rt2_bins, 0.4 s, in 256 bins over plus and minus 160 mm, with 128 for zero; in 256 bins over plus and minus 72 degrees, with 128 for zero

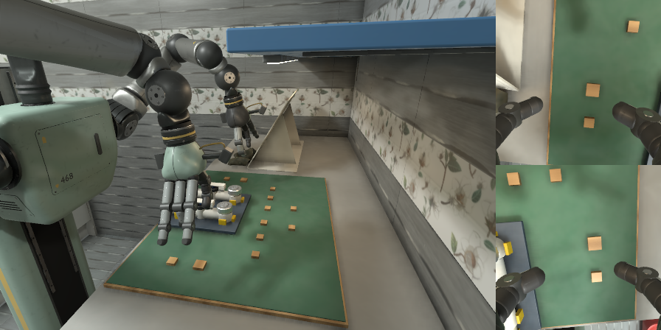R 492 -113 115, 16 -4 -99, -1 -100 4, 65, tips 0 -41 139, 23 100 131, 0 41 142, -23 98 133. L 503 287 120, 21 7 -98, 1 -100 -7, 65, tips 0 42 140, 23 -98 133, 0 -41 142, -23 -102 129. Base. Camera 684 -533 397, -20 91 -37, 98 20 -2

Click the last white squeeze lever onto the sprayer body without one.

0 133 96 135 126 124 128 116 128 128 128 128 128 128 128 128 128 128 128 128 128 128 128 128 128 128 114 128 128 128 128 128 128 128 128 128 128 128 128 128 128 128
